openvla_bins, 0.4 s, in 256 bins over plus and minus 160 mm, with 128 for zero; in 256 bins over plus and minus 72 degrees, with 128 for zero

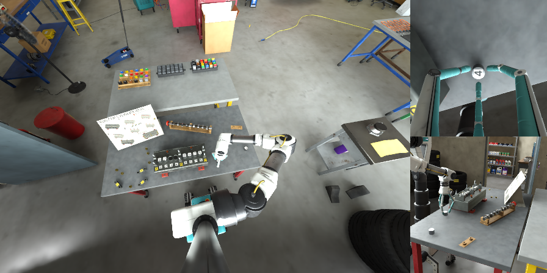R 111 206 1148, 0 46 89, 77 56 -30, 47, tips 0 -30 200, 26 15 200, -26 15 200. Base. Camera 1143, 0 -46 -89

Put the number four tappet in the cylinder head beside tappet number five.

128 128 128 128 128 128 49 128 135 128 123 126 128 133 125 128 128 128 128
